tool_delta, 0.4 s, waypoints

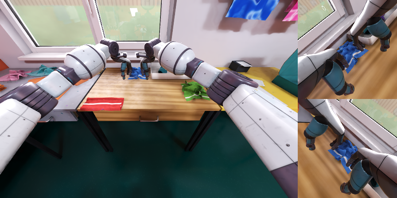R -29 396 730, 1 100 -8, -33 8 94, 66, tips 21 15 153, 30 101 155, 6 101 155. L -180 395 732, -2 100 -7, -33 -8 -94, 65, tips 21 -15 153, 30 -101 154, 6 -101 154. Base. Head 0 42. Camera 1219, 0 67 74, 100 0 0

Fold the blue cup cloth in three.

R500507503498499499499t500500500i500500500m500500500 L497494503501499500499t500500500i500500500m500500500 B500500500
